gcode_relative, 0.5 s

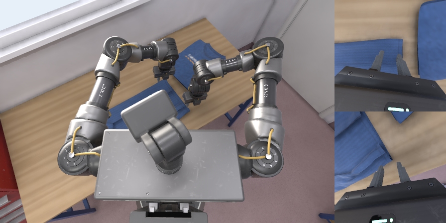R 430 -113 95, 6 9 -99, 28 -96 -7, 37. L 587 48 101, 14 14 -98, 29 -95 -10, 35. Base. Camera -33 -6 1021, 41 2 -91, 1 -100 -2

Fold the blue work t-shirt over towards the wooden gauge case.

T1 G91 G1 X4.2 Y12.4 Z-39.0 A1.3 B-1.8 C11.7 S36.6
T2 G91 G1 X19.5 Y-15.1 Z-43.1 A0.4 B-3.3 C11.6 S35.4
